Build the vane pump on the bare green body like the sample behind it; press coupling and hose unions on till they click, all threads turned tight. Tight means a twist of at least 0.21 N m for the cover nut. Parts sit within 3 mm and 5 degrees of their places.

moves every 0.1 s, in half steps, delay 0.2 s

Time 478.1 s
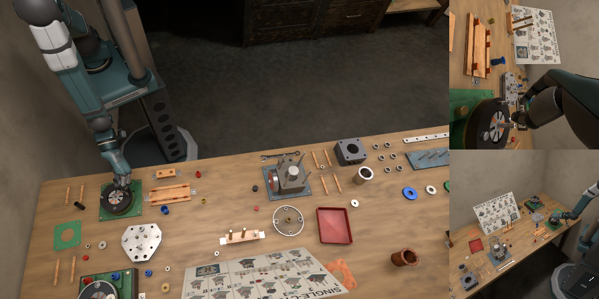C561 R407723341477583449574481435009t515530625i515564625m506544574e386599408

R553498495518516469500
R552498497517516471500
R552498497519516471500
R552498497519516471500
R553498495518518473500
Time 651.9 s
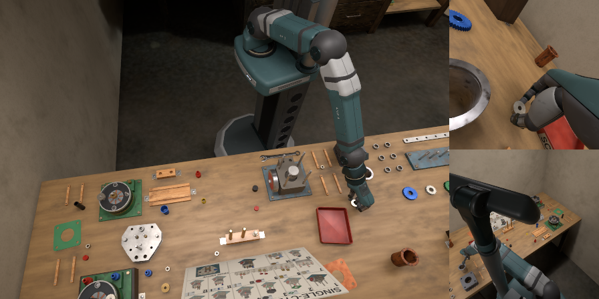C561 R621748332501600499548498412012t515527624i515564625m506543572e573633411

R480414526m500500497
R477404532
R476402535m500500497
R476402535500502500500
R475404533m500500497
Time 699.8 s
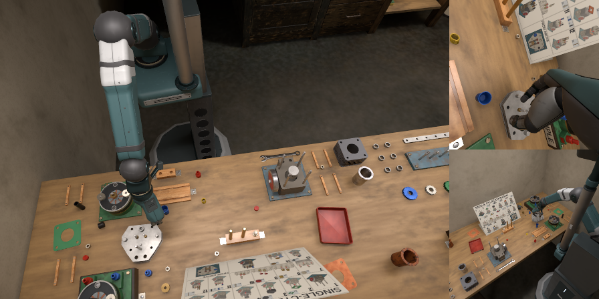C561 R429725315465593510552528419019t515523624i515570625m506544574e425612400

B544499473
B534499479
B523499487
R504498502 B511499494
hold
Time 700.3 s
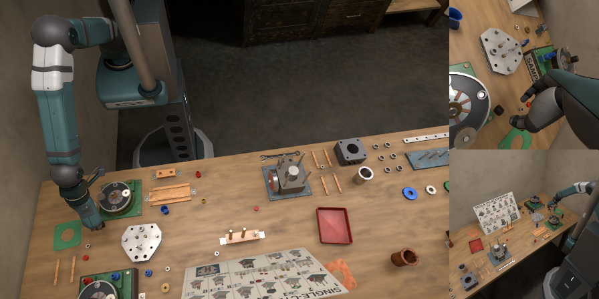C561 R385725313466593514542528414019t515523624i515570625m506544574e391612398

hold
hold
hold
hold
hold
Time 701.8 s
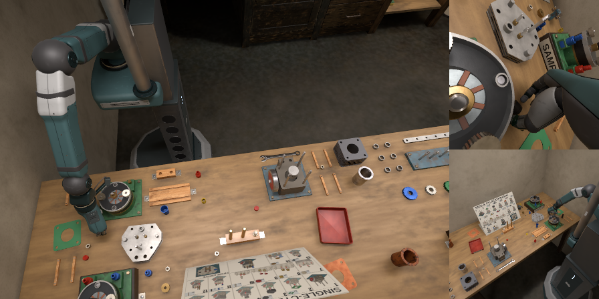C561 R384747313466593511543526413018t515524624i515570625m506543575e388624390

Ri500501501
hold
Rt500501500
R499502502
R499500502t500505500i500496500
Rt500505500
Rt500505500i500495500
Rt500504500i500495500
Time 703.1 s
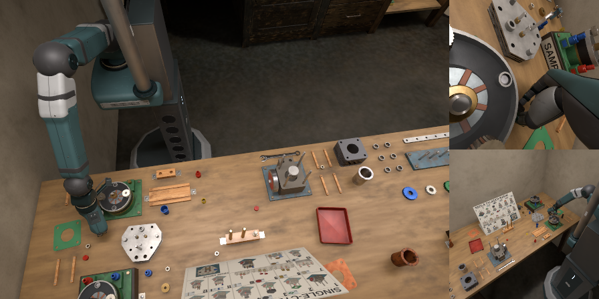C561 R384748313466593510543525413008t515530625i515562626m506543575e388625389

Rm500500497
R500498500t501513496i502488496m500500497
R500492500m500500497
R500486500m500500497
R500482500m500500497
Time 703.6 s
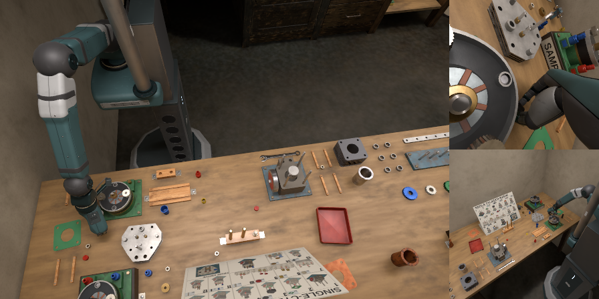C561 R384748313466593511543525413006t516531624i516560625m506544570e388625389

R500480500
R500476500m500500497
R499468497
R498458495m500500497
R499452493
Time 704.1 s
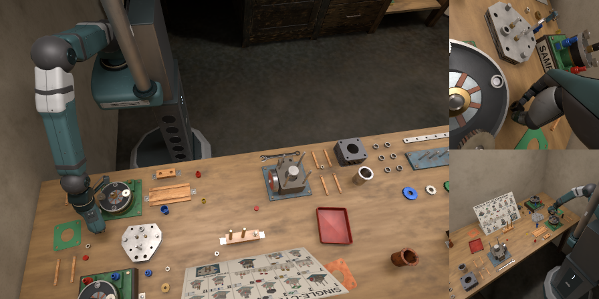C561 R384741313466593510543525413006t516531624i516561625m506544566e388620391

R498450490
R498450490m500501498
R497452492
R498458495
R500474496
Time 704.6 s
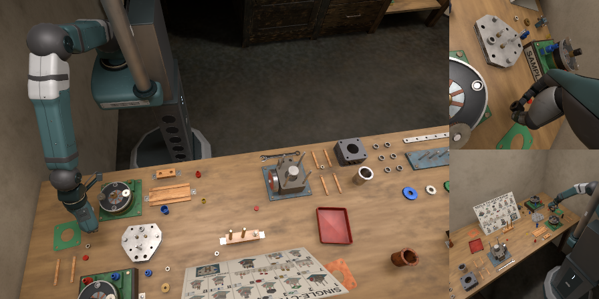C561 R383730311466593510543525413006t516531624i516561625m507544563e388615395

hold
hold
hold
R500496509497510497500
R503490517493520490500
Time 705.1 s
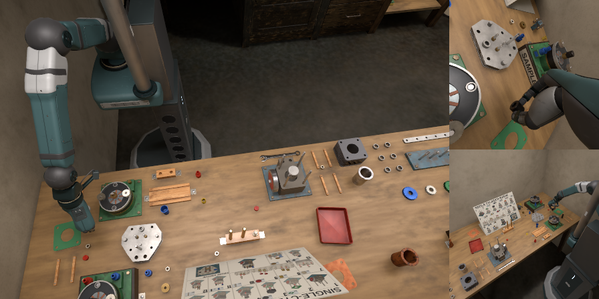C561 R383726310466593511543525413007t516531624i516561625m507545562e388613396

R506484522492526488500
R507484525491530485500
R507484525492530483500
R506484527490530483500
R506482527490530483500
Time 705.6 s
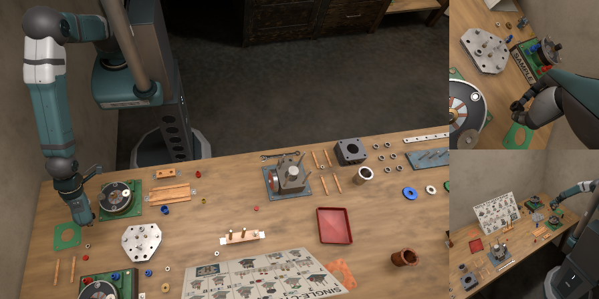C561 R385723315478597510526516405007t516531624i516561625m507545562e388608400

R506484527491530481500
R506484527491530481500
R506484527491530481500
R505484528491530481500
R505484528491528481500
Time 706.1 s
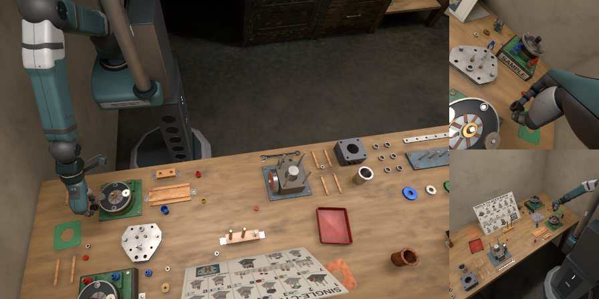C561 R387718322497600505500505400007t516531624i516561625m507545562e388601407

R506486522494522484500
R504490515496516489500
R500496509498508495500
R501498503499504497500
R500500500
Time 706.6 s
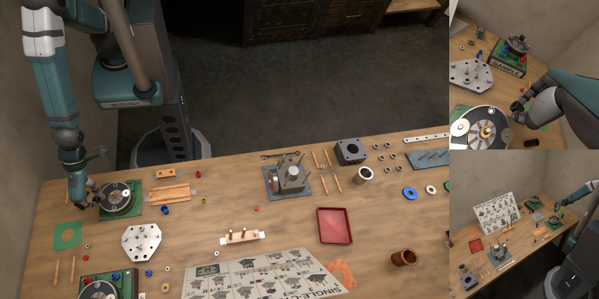C561 R389715327512599498479500402007t516531624i516561625m507545562e388596414

R500500500
hold
hold
B498500503
B491500514
Rt502513496 B481500529
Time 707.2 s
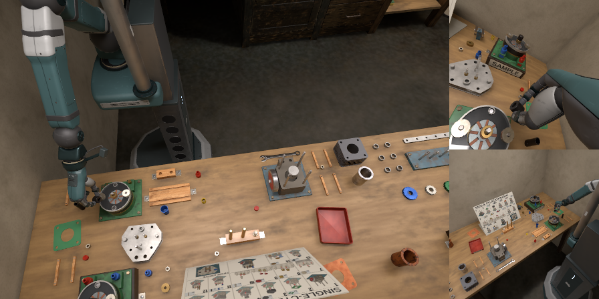C561 R389715327512599498479500402007t515531624i516561625m507545562e388596414

R506498501 B470499543
B462498555
R504500502 B457498564
B453497569
B451497572
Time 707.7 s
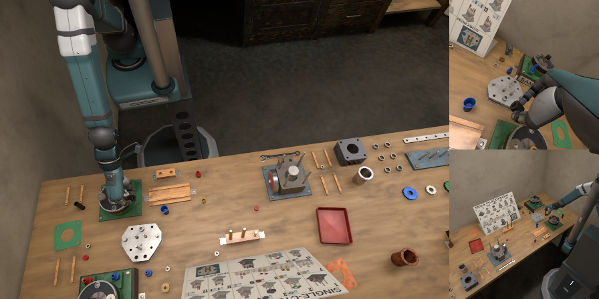C561 R430715329513599500496500400007t516531624i516561625m507545562e414596414

B451497572
B453497568
B459498561
B466498550
R496498498 B474499538
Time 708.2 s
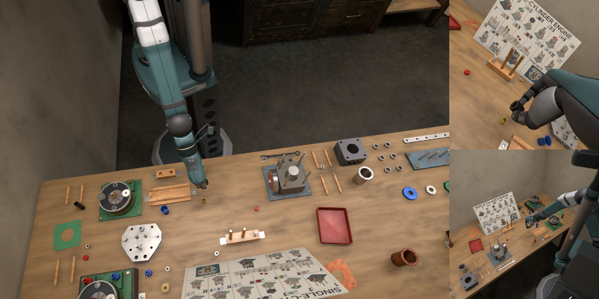C561 R489715345512599503521500402007t516531624i516561625m507545562e451596423

B484499523
hold
R496500498
R496500498
hold
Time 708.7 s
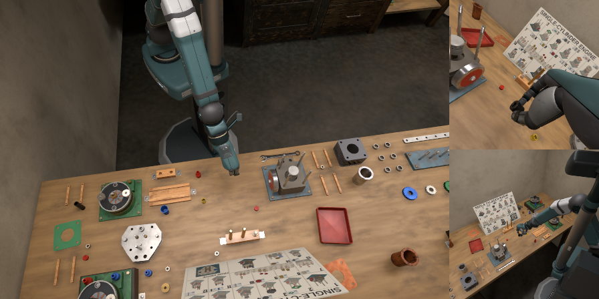C561 R505715353512599504529500404007t516531624i516561625m507545562e462596428

hold
hold
R498502499
R500520500
R499544502501502498500
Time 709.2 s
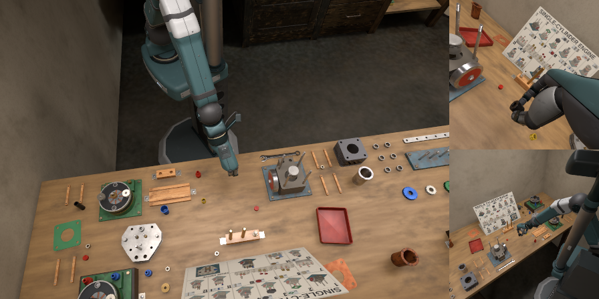C561 R505715352512599504529500404007t516531624i516561625m507545562e462596428

R497566501
R498578499499504497500
R498580499
R497576501499502497500
R497560501501502498500
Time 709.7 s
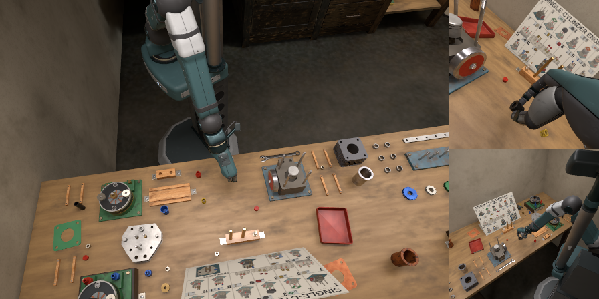C561 R504732352513599504527500404007t516532624i516561625m507545562e466605418

R498542499501502498500
R498522499
hold
hold
hold
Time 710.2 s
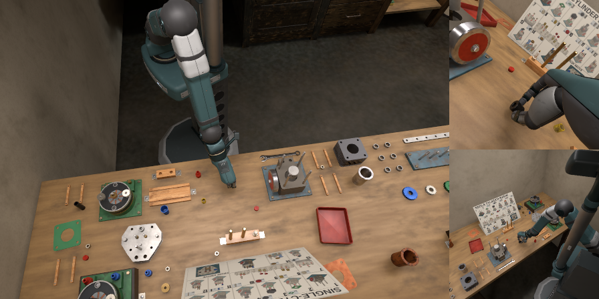C561 R504742352514599504525500403006t516532624i516561625m507545562e469612413

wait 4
R497502501500504496500
R497506501501510494500
R497508501501510492500
R497506501501510492500
R497504501501510492500
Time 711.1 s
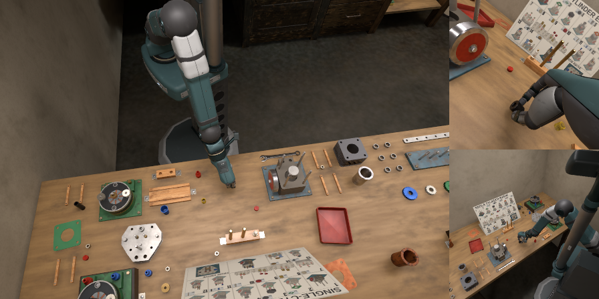C561 R504743352518598503521500402006t516532624i516561625m507545562e469613412

R497506501501510492500
R497506501501512492500
R497506501501512492500
R497508501501510492500
R499512502501508494500
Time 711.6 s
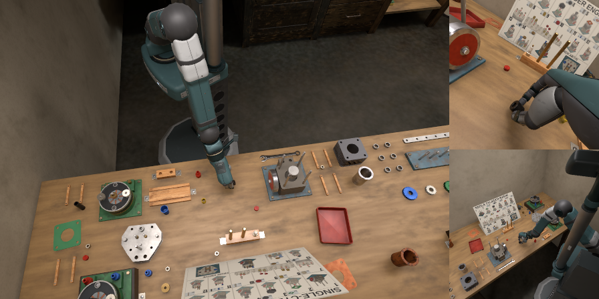C561 R504745353525597503512500401006t516532624i516561625m507545562e469614411

R500512500
R500510500
R500506500
hold
hold
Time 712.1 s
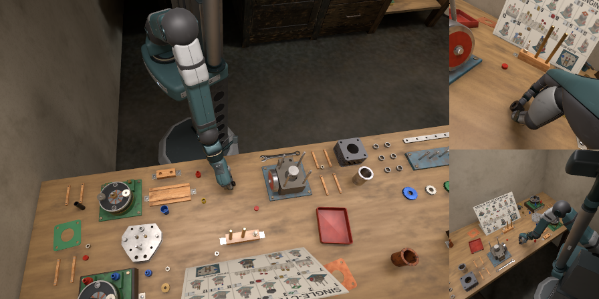C561 R504748353529596502507500400007t516532624i516561625m507545562e469616410

Rt501506498i500494498
Rt500499500i500499500
Rt500498500i500502500
Rt500496500i500504500
Rt500492500i500510500m500500502
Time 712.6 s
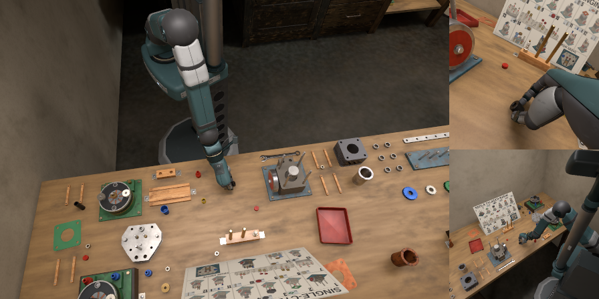C561 R504748353529596502507500400008t516530624i516561625m507545562e469616410

Rt500491500i500510500m500498507
Rt499495500i499506500m500498508
Rm500499507
Rm500501505
Rm500501504
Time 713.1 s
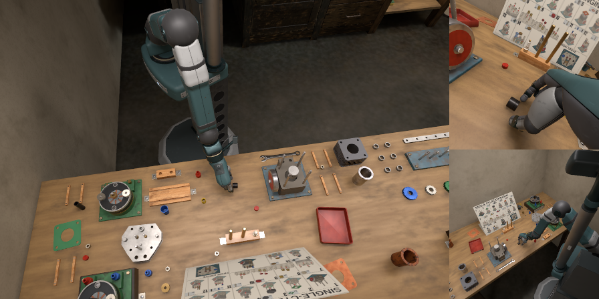C561 R504748353529596502507500400021t516521624i515572625m507543569e469616410

R502500501
R506502501
R508504501
R508504501500498500500
R508502501
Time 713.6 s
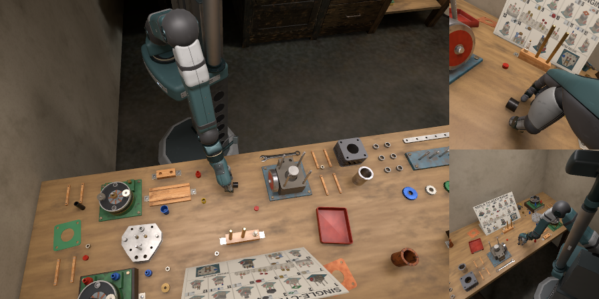C561 R504748353529596502507500400022t515521624i515572625m507544574e470617409

hold
hold
hold
R505502498499502497500
R511502496t500504500i500496500
R510502498501502498500
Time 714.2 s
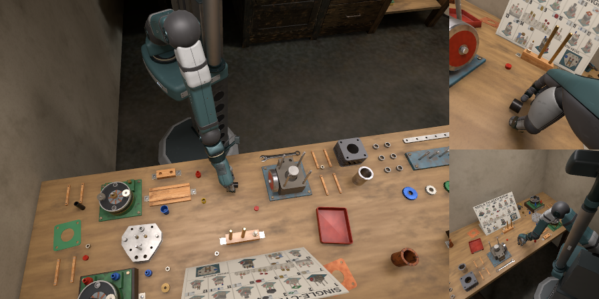C561 R506749353529596502508500400022t515521624i515572625m507544574e470617409

Rt500504500i500496500
Rt500503500i500496500
Rt500503500i500496500
Rt500503500i500496500
Rt500503500i500496500
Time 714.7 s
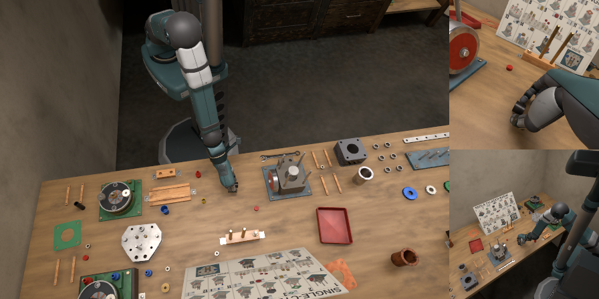C561 R507749352531595502507500400014t515526624i515567625m507544574e471618409

Rt500504500i500496500
Ri501495500
Rt500499500i500499500
Rt500504499i501495499m500500499
Rt500509498i501491497m500500497
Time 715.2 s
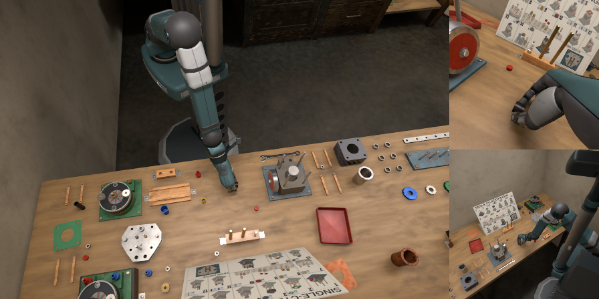C561 R507749352531595502507500400009t515529624i516562626m507544574e471618409

Rt501513497i502488496
R499492502m500500497
R500484500t502513496i502488496m500500497
R500478500m500500497
R500478500m500500497
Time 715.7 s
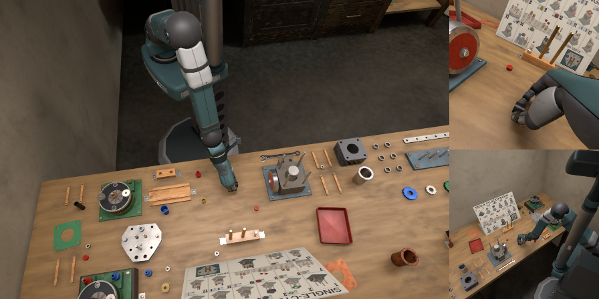C561 R507748352531595502507500400007t515530624i516561625m507544571e471617410

R499480502m500500497
R499482502
R500488500m500500497
hold
Rm500500497
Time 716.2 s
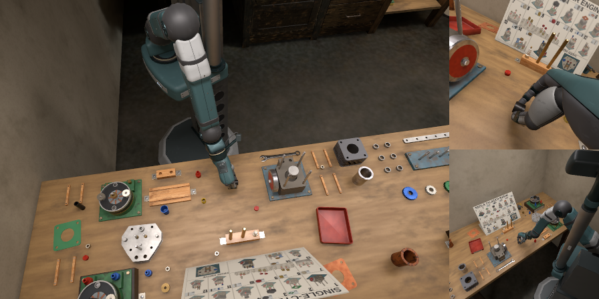C561 R507743352531595502507500400007t516531624i516561625m507544566e470613412

hold
R500498500499498502500
R500498500497492507500
R502498501494484513500
R504498500495476517500
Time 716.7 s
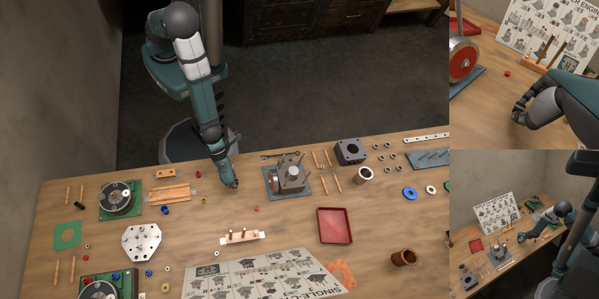C561 R507743352529596502509499400007t516531624i516561625m507544563e470613412

R504496500493472521500
R504496500493470521500
R504496502493470521500
R503496499493470521500
R502498501493470521500
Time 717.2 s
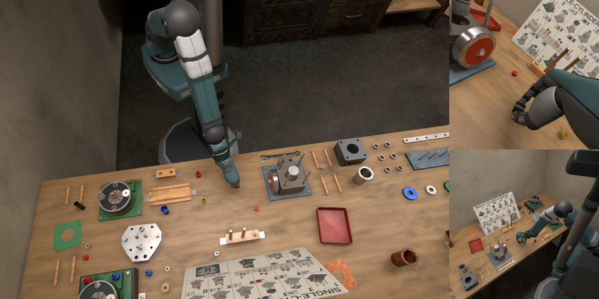C561 R508742352512599501531497405007t516531624i516561625m507544563e470613413

R504500502491470520500
R504500502489470519500
R503500503486470518500
R503500503484470517500
R502502505484472517500
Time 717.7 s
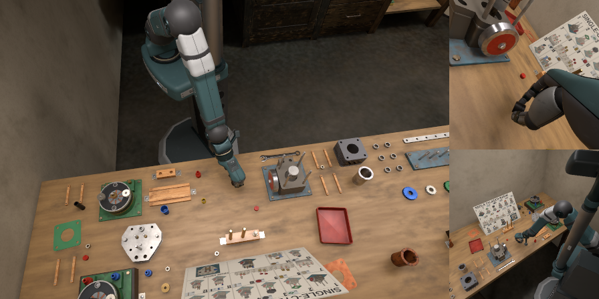C561 R507742352494600493557498418007t516531624i516561625m507544563e471612414

R500502504484472517500
R500502504484472517500
R500502504482472516500
R500504504480472515500
R500506504478474514500
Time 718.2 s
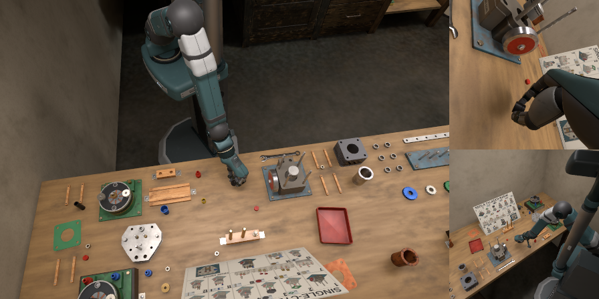C561 R507742352483595475577497437007t516531624i516561625m507544563e473613414

R500506504475476511500
R499506506472476509500
R499508508472478509500
R498508505472480509500
R498508505469480510500
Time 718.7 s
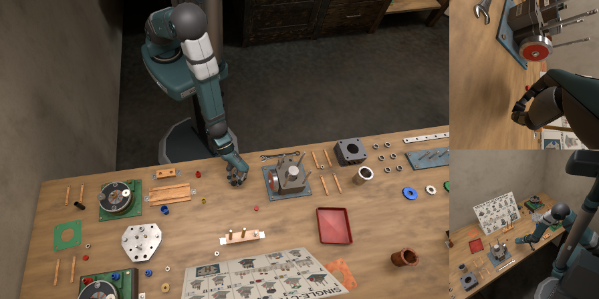C561 R507744352481584450590495457007t516531624i516561625m507544563e475615414

R498508505469480510500
R498510505468482512500
R498508504469484510500
R498508504474488508500
R498506504482492507500
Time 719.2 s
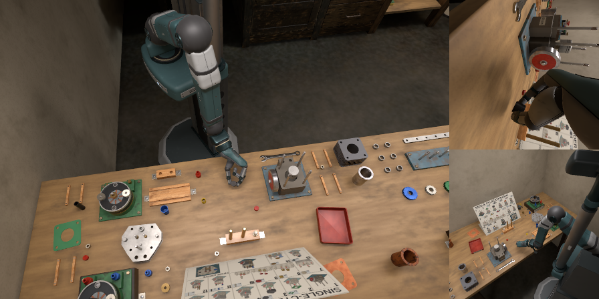C561 R507745353485562423597495477007t516531624i516561625m507544563e479624410

R499502502489494504500
R499500502497498503500
hold
hold
R501504498
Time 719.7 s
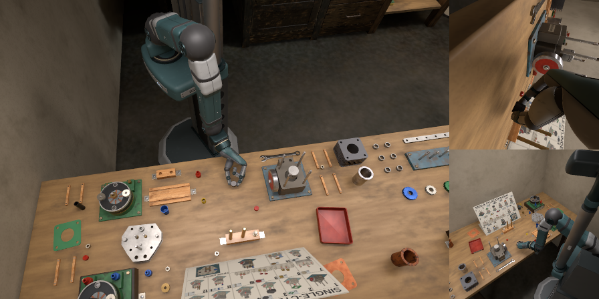C561 R507746353486555418598497481007t516531624i516561625m507544563e480627409

R499508497
R499510497502500501500
R499510497504500502500
R502510496t502513496m500501500
R502508496
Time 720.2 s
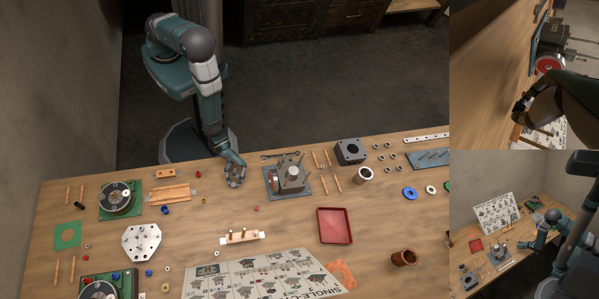C561 R507748353485555418598498481007t516531624i516561625m507544563e480628408

R501504498502500501500
hold
hold
hold
Rt501506498i501494498
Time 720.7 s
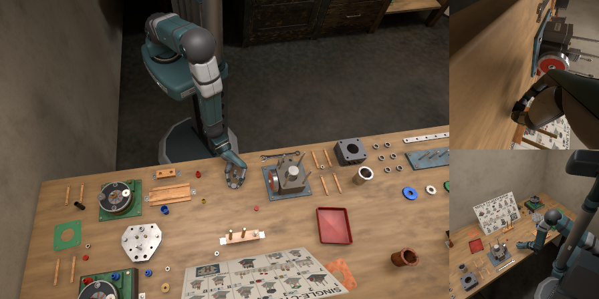C561 R507749352485557419598499481007t516531624i516561625m507545563e480629408

Rt501500500i500499500
Rt500498500i500502500
Rt500496500i500504500
Rt499490500i500511500m500500502
Rt499490500i499511500m500499507
